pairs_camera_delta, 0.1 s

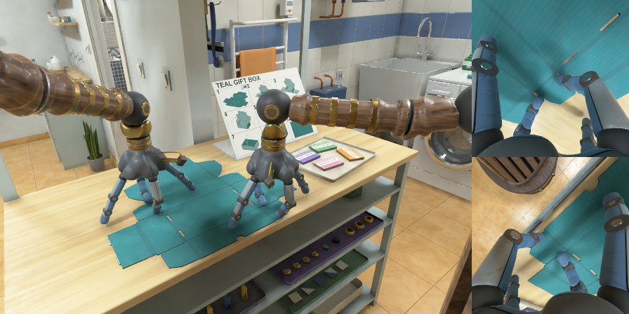R 98 136 836, 4 89 45, -57 -35 74, 47, tips 0 -30 180, 128 0 171, -1 36 179, -128 0 171. L -241 133 876, 4 89 45, 57 35 -75, 47, tips 0 32 179, 129 0 171, 0 -35 179, -129 0 171. Base. Camera 1377, -4 -90 -44

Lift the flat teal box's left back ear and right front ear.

R: position x=-6 y=+0 z=+7 rotation rx=-0.2 ry=+0.2 rz=-0.4 grip=-15 thumb thumb_x=+0 thumb_y=+27 thumb_z=-14 index index_x=-8 index_y=+0 index_z=+5 middle middle_x=+1 middle_y=-35 middle_z=-19 ring ring_x=+8 ring_y=+0 ring_z=+5 | L: position x=-6 y=-1 z=+6 rotation rx=-0.2 ry=+0.3 rz=+0.0 grip=-15 thumb thumb_x=+0 thumb_y=-24 thumb_z=-13 index index_x=-5 index_y=+0 index_z=+3 middle middle_x=+1 middle_y=+36 middle_z=-19 ring ring_x=+5 ring_y=+0 ring_z=+3
